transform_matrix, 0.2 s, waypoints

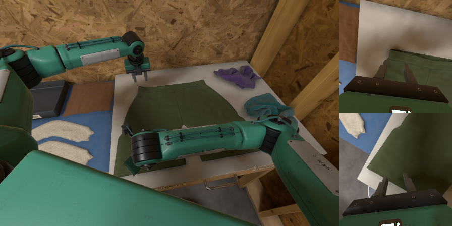R 295 191 191, 14 31 -94, 92 -38 1, 44. L 676 350 233, 18 9 -98, 46 -89 1, 44. Base. Head 17 52. Camera 128 25 737, 59 18 -79, 29 -96 0
right matrix: 0.358 0.924 0.135 0.295 0.872 -0.383 0.306 0.191 0.335 0.008 -0.942 0.191; gripper: 0.044
left matrix: 0.869 0.461 0.178 0.676 0.453 -0.887 0.086 0.350 0.198 0.006 -0.980 0.233; gripper: 0.044
base: 0.000 0.000 0.000
head: 0.299 0.899

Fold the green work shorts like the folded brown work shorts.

right matrix: 0.402 0.905 0.141 0.281 0.855 -0.426 0.295 0.212 0.327 0.002 -0.945 0.185; gripper: 0.043
left matrix: 0.870 0.459 0.177 0.680 0.451 -0.888 0.087 0.354 0.197 0.004 -0.980 0.218
base: 0.001 0.000 -0.001
head: 0.297 0.900
